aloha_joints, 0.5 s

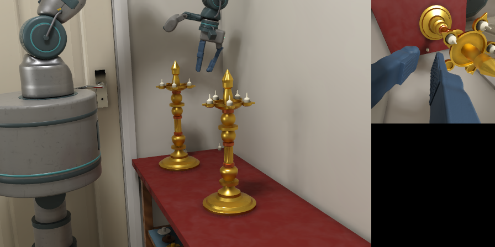R joints -3 35 93 10 62 -63, 572 65 362, -18 15 -97, -84 49 23, 21. Torso joints 291. Base. Camera -74 -1373 520, 36 90 -22, 92 -38 -3
[-0.050, 0.611, 1.628, 0.177, 1.082, -1.092, 0.24, 0.291, 0.000, 0.000, 0.000]

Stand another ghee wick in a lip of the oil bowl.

[-0.170, 0.769, 1.452, -0.131, 1.137, -1.605, 0.24, 0.291, 0.000, 0.000, 0.000]
